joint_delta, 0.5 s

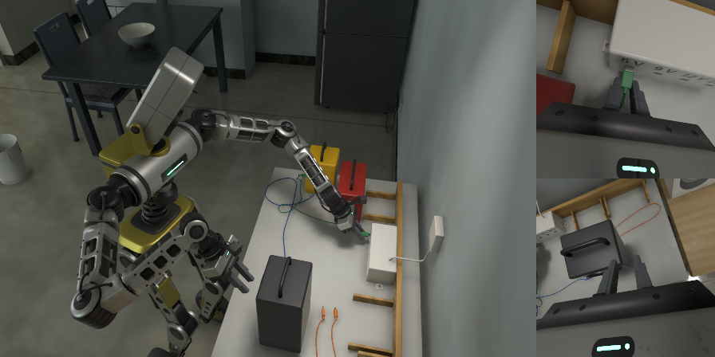R joints 77 53 -57 119 -113 91 47, 486 -198 341, 56 12 -82, 20 -98 0, 26. L joints 66 45 -93 69 -136 43 66, 612 357 44, 57 17 -81, 30 -95 0, 16. Torso joints 455. Base. Camera 890 -724 1274, -39 64 -66, 86 50 -3

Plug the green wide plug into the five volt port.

R500498499497499500499500 L504483503461522489471484 B500500500
